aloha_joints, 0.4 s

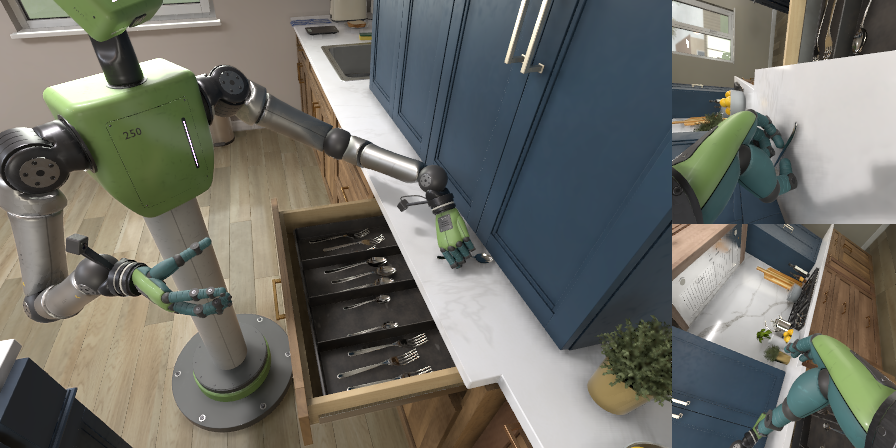R joints -4 21 -5 140 35 -37 96, 462 -112 401, 39 90 17, 92 -38 -11, 96, tips 15 -12 123, 21 106 124, 4 106 125, -13 107 122, -28 104 102. L joints 40 44 -28 69 71 -49 -78, 703 413 168, 54 28 -80, -47 88 0, 7, tips 17 -31 105, 18 -62 106, 7 -43 74, -10 -40 66, -21 -39 59. Camera 900 -269 866, -51 54 -67, 74 68 -1
[0.704, 0.767, -0.483, 1.202, 1.240, -0.855, -1.362, 0.07, 0.017, -0.031, 0.105, 0.018, -0.062, 0.106, 0.007, -0.043, 0.074, -0.010, -0.040, 0.066, -0.021, -0.039, 0.059, -0.069, 0.370, -0.086, 2.438, 0.609, -0.638, 1.667, 1.00, 0.015, -0.012, 0.123, 0.021, 0.106, 0.124, 0.004, 0.106, 0.125, -0.013, 0.107, 0.122, -0.028, 0.104, 0.102]

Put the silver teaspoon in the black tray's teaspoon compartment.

[0.705, 0.767, -0.484, 1.202, 1.238, -0.858, -1.360, 0.20, 0.017, -0.024, 0.108, 0.016, -0.071, 0.109, 0.007, -0.043, 0.074, -0.010, -0.040, 0.066, -0.021, -0.039, 0.059, -0.069, 0.370, -0.086, 2.438, 0.609, -0.638, 1.667, 1.00, 0.015, -0.012, 0.123, 0.021, 0.106, 0.124, 0.004, 0.106, 0.125, -0.013, 0.107, 0.122, -0.028, 0.104, 0.102]
